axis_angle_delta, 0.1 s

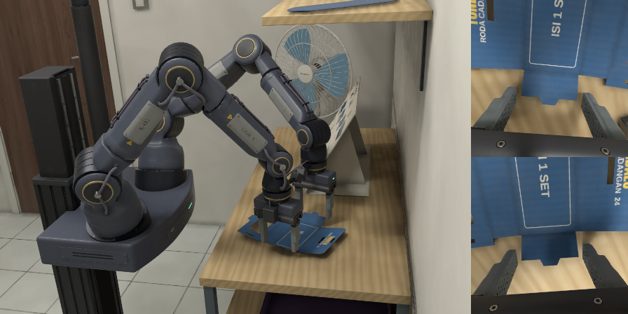R 464 -85 32, 0 2 -100, 94 -34 0, 77. L 530 90 32, 0 -2 -100, -94 34 0, 77. Base. Camera 689 -1220 730, -25 89 -37, 97 25 -7

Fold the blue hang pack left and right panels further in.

right position: -0.5 -1.4 -0.8; rotation: 0.96 -0.27 0.00 3.3
left position: 0.6 1.4 -0.8; rotation: -0.95 0.30 0.00 3.4
base: 0.0 0.0 0.0
